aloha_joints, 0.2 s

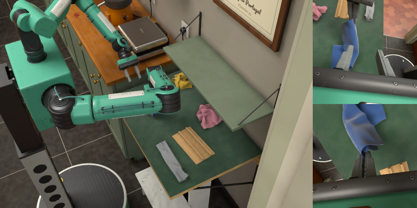R joints 90 21 -114 98 87 -63 -4, 549 -42 145, 0 6 -100, 99 -16 -1, 3. L joints 104 46 -140 112 0 21 68, 501 114 207, 0 -82 -57, -100 0 1, 48. Torso joints 756. Base. Camera 25 -1251 1504, 28 63 -72, 89 -45 -5
[1.811, 0.797, -2.437, 1.947, 0.007, 0.372, 1.182, 0.44, 1.565, 0.373, -1.989, 1.704, 1.513, -1.100, -0.072, 0.03, 0.756, 0.000, 0.000, 0.000]

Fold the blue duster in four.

[1.772, 0.820, -2.397, 1.935, 0.014, 0.396, 1.162, 0.44, 1.611, 0.424, -1.962, 1.775, 1.540, -1.124, -0.102, 0.03, 0.756, 0.000, 0.000, 0.000]
